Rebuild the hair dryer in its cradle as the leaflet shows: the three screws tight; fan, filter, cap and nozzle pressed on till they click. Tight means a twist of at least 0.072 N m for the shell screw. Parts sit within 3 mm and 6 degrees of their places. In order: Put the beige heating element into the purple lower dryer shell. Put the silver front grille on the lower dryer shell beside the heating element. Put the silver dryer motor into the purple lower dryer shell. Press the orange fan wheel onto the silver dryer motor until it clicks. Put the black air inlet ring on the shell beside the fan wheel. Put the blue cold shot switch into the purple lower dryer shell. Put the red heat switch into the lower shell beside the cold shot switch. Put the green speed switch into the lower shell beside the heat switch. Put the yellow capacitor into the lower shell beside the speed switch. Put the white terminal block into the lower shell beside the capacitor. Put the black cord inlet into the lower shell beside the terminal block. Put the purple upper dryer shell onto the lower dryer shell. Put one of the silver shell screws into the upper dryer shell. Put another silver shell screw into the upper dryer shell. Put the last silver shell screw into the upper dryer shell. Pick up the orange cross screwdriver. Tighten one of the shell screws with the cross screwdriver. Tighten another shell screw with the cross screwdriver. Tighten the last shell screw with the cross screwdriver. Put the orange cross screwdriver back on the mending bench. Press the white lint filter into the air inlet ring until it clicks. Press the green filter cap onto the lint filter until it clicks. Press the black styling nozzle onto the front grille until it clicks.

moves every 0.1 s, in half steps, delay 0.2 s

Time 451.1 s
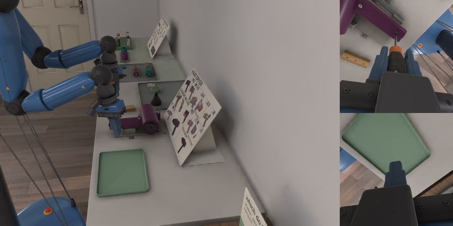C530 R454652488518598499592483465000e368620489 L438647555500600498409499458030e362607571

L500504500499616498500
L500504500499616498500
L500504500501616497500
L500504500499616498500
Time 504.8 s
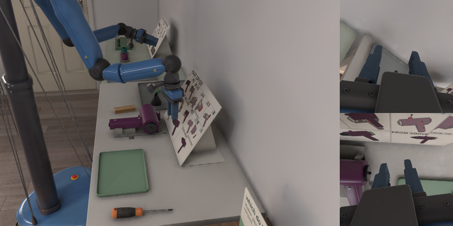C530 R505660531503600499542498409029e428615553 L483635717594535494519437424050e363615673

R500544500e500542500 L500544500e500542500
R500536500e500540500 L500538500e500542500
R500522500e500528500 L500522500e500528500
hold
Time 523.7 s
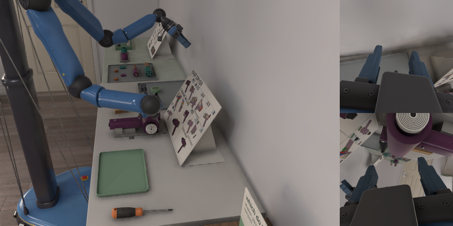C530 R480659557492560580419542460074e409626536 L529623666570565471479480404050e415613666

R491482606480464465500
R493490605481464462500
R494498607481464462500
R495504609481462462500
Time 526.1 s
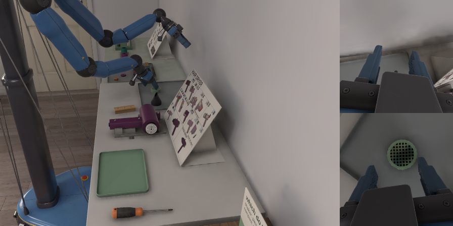C530 R475685668533583545581500441074e405622581 L529623666570565471479480404050e415613666

hold
R501500502
hold
R500500500
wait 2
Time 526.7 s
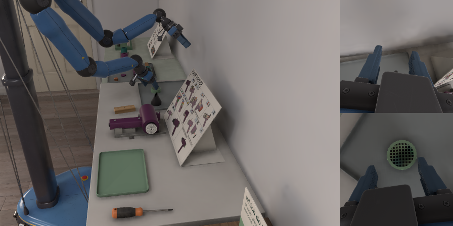C530 R475685668533583545581500441074e405621581 L529623666570565471479480404050e415613666

R516504502500502500500
R530510506500504500500
R528520513
R519530516
R512526515
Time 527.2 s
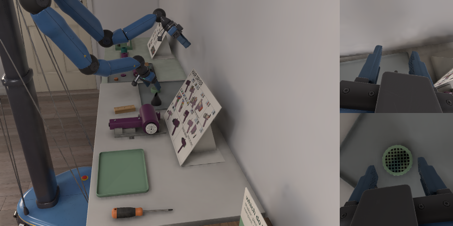C530 R480688669534583545580500440074e410618585 L529623666570565471479480404050e415613666

R506516510
R501506504
hold
hold
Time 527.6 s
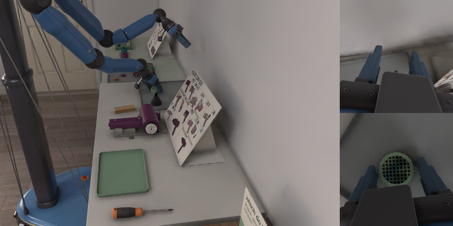C530 R482692672534583544580500440074e413614589 L529623666570565471479480404050e415613666

hold
R500500500500500500460
R501500502500500500460
R499498503500500500460
R498498501
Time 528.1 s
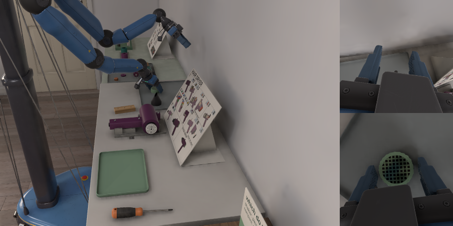C530 R482692671534583545580500440074e413614589 L529623666570565471479480404050e415613666

hold
R499500498500500500460
R500500500500500500490
R500500500500500500490
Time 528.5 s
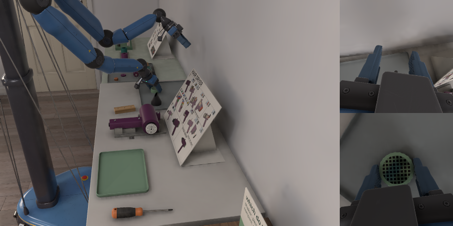C530 R482692672534583545580500440059e413614589 L529623666570565471479480404050e415613666

R500496500500500500490
R499476498
R500454494503502501500
R501438474507510506500
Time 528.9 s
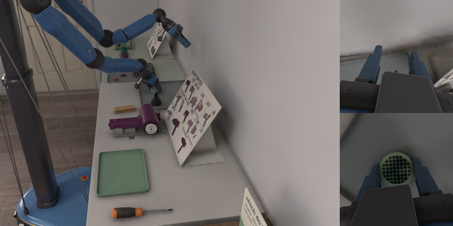C530 R482690671534583545580500440059e412615588 L529623666570565471479480404050e415613666

R501430452512518510500
R501428431518526513500
R501430420519532516500
R502436411521534520500
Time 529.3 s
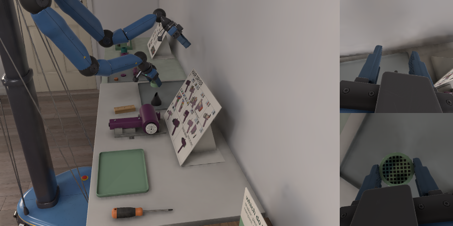C530 R482675662534581547571511431059e406623577 L529623666570565471479480404050e415613666

R503442407522534524500
R504452404521534526500
R503460400520534529500
R501468397520532531500
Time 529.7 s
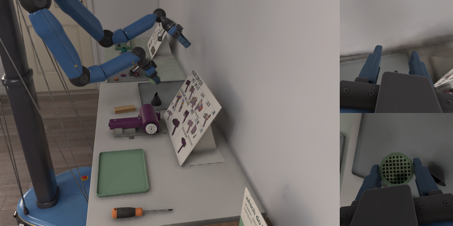C530 R483662642533579551547533419059e400628564 L529623666570565471479480404050e415613666

R502474392521532533500
R502480392520532535500
R502484392520532535500
R502486392520532535500
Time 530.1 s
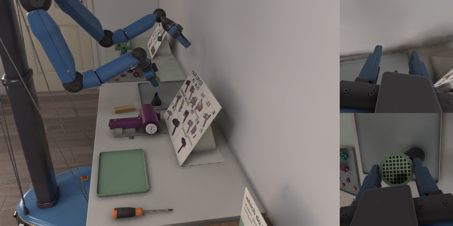C530 R483656619527578556516554417059e396630555 L529623666570565471479480404050e415613666

R501488390520530535500
R501492390520530535500
R502494392519530538500
R502498392519530540500
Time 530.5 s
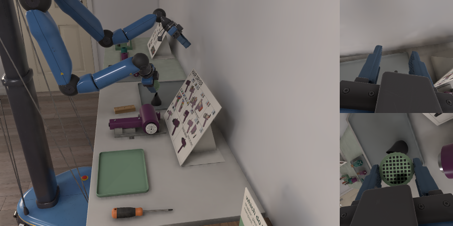C530 R483653595520575563482566427059e395631549 L529623666570565471479480404050e415613666

R503500390521530539500
R503506390521530539500
R502512392519528540500
R502522394520526542500
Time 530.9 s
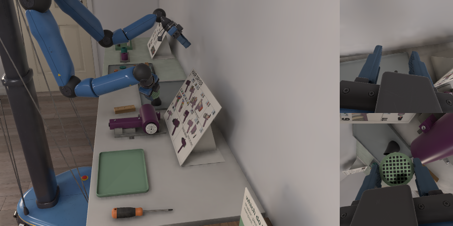C530 R483653571514569571448566446059e398630544 L529623666570565471479480404050e415613666

R501532397521526543500
R501542401521524543500
R502550409522522541500
R499560425517518534500
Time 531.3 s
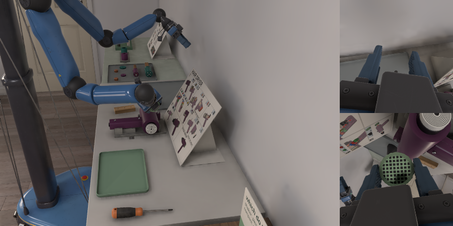C530 R484660549507560579420551468059e406627534 L529623666570565471479480404050e415613666

R498564445513514527500
R498562473507508519500
R497558497501504508500
R497552510499502503500
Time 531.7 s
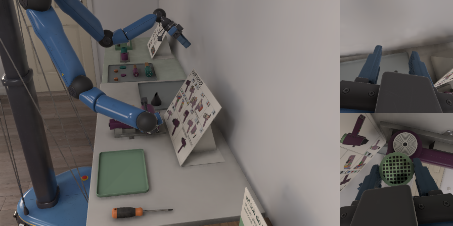C530 R484673537503552586408536482059e415621525 L529623666570565471479480404050e415613666

R498540511
R498520507
R499506503
hold
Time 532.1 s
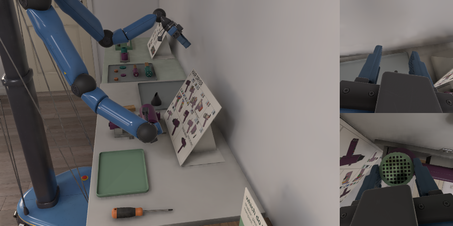C530 R483682539503552585408535483059e417620525 L529623666570565471479480404050e415613666

hold
hold
R499502503
R497504508
R495504510
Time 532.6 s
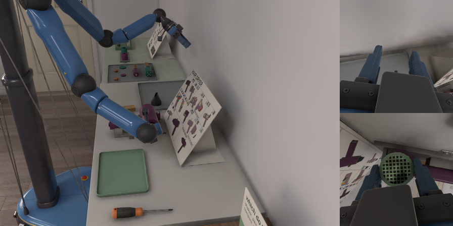C530 R483682539504552585408535483059e417620525 L529623666570565471479480404050e415613666

R497502510
R497502510
R497504510
R497502510
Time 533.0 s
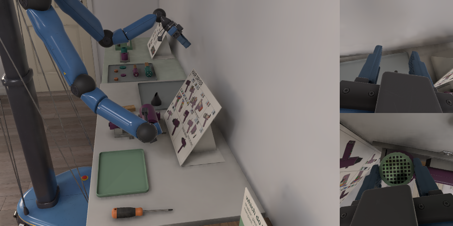C530 R482683541504552585408535483059e416621526 L529623666570565471479480404050e415613666

R497500510
R497500510
R497500510
R497498510
